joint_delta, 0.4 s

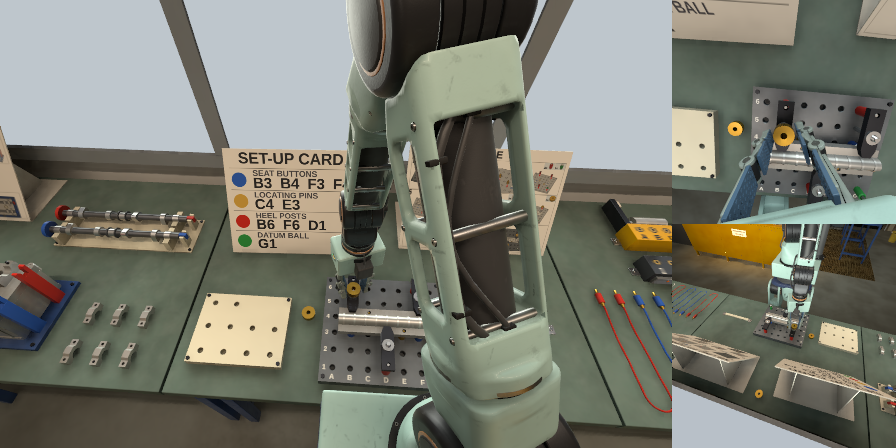R joints -26 32 -7 132 13 15 -12, 358 119 108, 1 0 -100, 35 -94 0, 40. Torso joints 455. Base. Camera -4 140 786, 63 4 -77, 6 -100 0

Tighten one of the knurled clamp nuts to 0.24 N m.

R593498603500290498193500 B500500500
